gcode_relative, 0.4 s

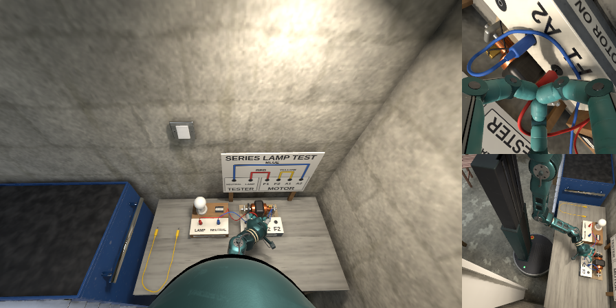R 460 -124 86, 68 -17 -71, -13 93 -35, 2, tips 0 -10 136, 5 3 133, -10 6 136. Base. Camera 108 1 955, 67 1 -74, 1 -100 0

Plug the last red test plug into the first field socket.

G91 G1 X-2.9 Y0.3 Z-9.3 A2.0 B8.4 C0.1 S0.0
